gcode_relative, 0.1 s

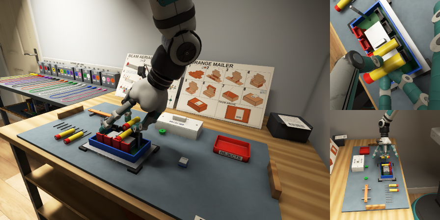R 547 -73 121, 10 49 -87, -18 -85 -50, 13, tips 0 -17 146, 96 -32 142, 7 11 145, -7 11 145, -87 -28 146. Base. Camera 166 -254 338, 90 21 -38, 25 -97 5

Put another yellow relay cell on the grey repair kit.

G91 G1 X0.4 Y4.3 Z7.8 A-0.3 B0.0 C0.0 S0.0
M100 (thumb) 0.0 -1.0 0.9
M100 (middle) 0.7 0.8 1.1
M100 (ring) -0.8 1.2 1.0
